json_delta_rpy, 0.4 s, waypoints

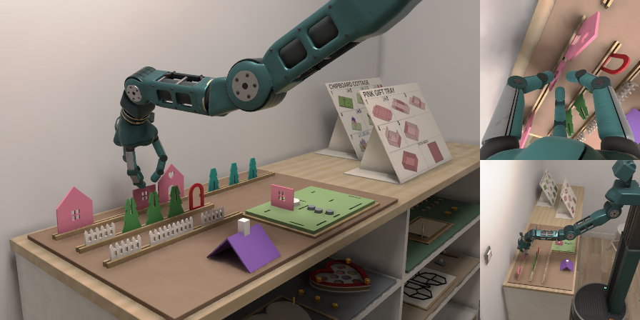R 698 -14 894, 2 -21 -98, -99 12 -5, 24, tips 0 -20 152, 18 10 153, -17 10 152. Base. Camera -107 744 1193, 56 -80 -23, -82 -57 -1

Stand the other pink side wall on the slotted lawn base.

{"arm": {"position": {"x": -0.9, "y": 1.1, "z": -25.6}, "grip": 0.10, "thumb": {"thumb_x": 0.0, "thumb_y": 5.0, "thumb_z": 0.0}, "index": {"index_x": -5.0, "index_y": -3.0, "index_z": 0.0}, "middle": {"middle_x": 4.0, "middle_y": -2.0, "middle_z": 0.0}}}
